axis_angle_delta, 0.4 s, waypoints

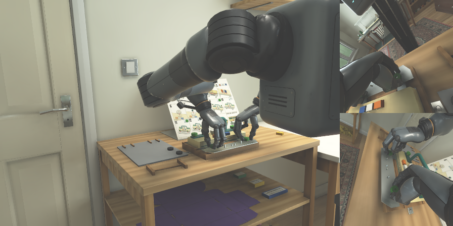R 556 -85 48, -1 -1 -100, 29 96 -1, 17, tips 17 30 123, 25 64 124, 6 62 123, -13 41 58. L 514 84 48, 1 0 -100, 91 41 1, 16, tips 18 -31 123, 25 -63 124, 6 -64 124, -13 -42 57. Base. Camera -395 467 356, 96 -23 -18, -24 -97 -4

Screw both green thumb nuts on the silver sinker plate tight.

right position: -0.1 0.0 0.0; rotation: 0.03 -0.01 1.00 14.3; gripper: 2.2; thumb: 0.0 -0.2 0.0; index: 0.0 0.2 0.0; middle: 0.0 0.3 0.0; ring: 0.0 0.0 0.1
left position: -0.2 -0.1 0.1; rotation: 0.04 0.01 1.00 14.1; gripper: 2.0; thumb: 0.0 0.1 0.0; index: 0.0 -0.2 0.0; middle: 0.0 -0.2 0.0; ring: 0.0 0.0 0.0
base: 0.0 0.0 0.0
